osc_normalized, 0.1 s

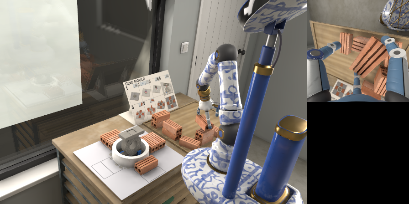R 355 -292 170, -13 -32 -94, 37 86 -35, 116, tips 0 -54 147, 64 32 149, -66 33 149. Base. Camera -384 961 984, 62 -64 -46, -69 -72 7

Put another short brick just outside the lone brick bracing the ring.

[-0.026, 0.169, -0.015, -0.004, -0.001, -0.118, -0.43, 0.000, 0.000, 0.000, 0.000, 0.000, 0.000, 0.000, 0.000, 0.000, 0.000, 0.000, 0.000]
